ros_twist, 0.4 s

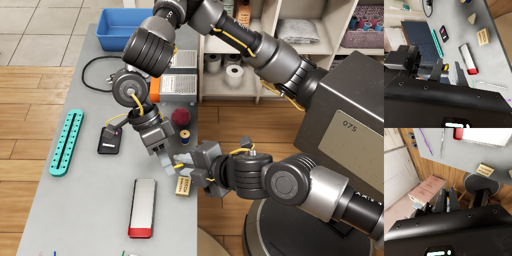R 513 -290 992, 4 57 -82, -39 -75 -54, 7. L 484 -273 995, 12 -78 -61, 13 62 -77, 26. Camera 762 38 1675, -43 -44 -79, -72 70 0

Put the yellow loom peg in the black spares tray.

right_twist: {linear: {x: 0.015, y: -0.074, z: -0.026}, angular: {x: -0.21, y: -0.05, z: -0.11}}
right_gripper: {position: 0.000}
left_twist: {linear: {x: -0.005, y: 0.040, z: 0.031}, angular: {x: 0.00, y: 0.00, z: 0.00}}
left_gripper: {position: 0.026}
